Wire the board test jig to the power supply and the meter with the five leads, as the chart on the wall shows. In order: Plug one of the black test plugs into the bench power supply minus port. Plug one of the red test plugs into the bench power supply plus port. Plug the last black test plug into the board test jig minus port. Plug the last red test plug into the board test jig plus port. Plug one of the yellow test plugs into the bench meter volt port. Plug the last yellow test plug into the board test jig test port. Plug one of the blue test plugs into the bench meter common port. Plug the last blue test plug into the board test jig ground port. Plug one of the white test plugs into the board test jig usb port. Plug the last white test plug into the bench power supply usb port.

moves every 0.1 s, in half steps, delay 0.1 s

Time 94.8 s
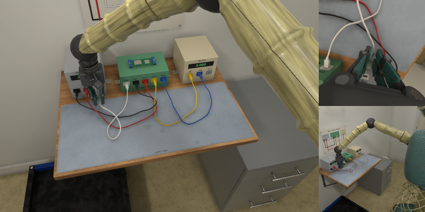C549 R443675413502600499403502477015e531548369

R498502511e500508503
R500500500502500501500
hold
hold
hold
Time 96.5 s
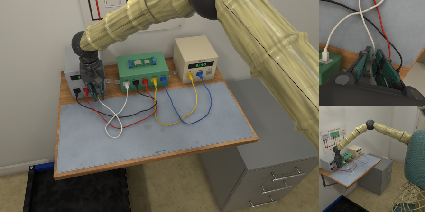C549 R442676419501600500403501477015e530553371

R495500524
R493500523
R494500516
R496500510
R498500506
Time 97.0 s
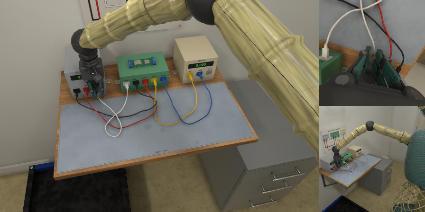C549 R441675421501600499403501478015e529556371

hold
hold
R498500506502500501519
hold
hold
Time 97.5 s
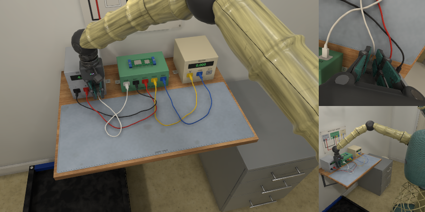C549 R441675422501600499403501478021e530555371

hold
R500494497
R502480494
R505462488
R516444469
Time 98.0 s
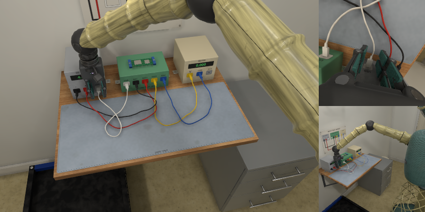C549 R441674422501600500403500478034e530554371

R529436445e540422490
R545446420e550412488
R558466405e550414482
R566476399e547416477
R566478396e545420473
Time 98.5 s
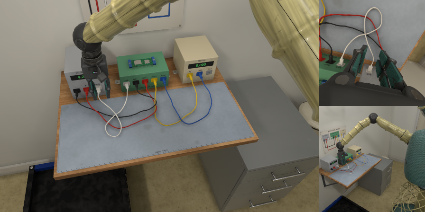C549 R450661406500600501403500478034e540533367

R566476396e539424470
R565478397e536430468
R560480403e532438467
R553482414
R539486436497500500500
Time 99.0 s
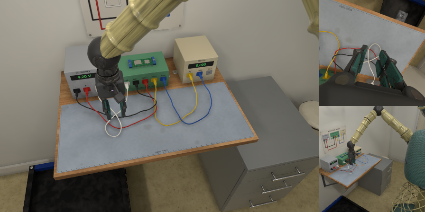C549 R467656379500600501403500478034e550513359

R527492457
R513498479
hold
R500500500
hold
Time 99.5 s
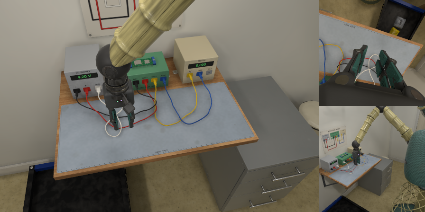C549 R473654369499600500403499478034e553507354

hold
hold
hold
hold
hold
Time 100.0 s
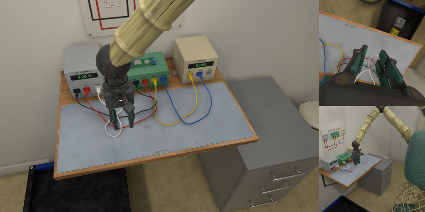C549 R473654369499600499403499478034e553507355

hold
hold
hold
hold
hold
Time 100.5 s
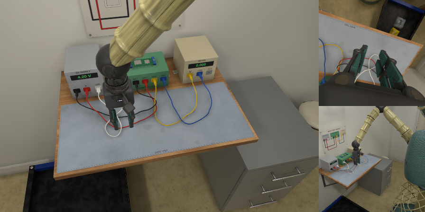C549 R473654369499600499403499477034e553507355

done
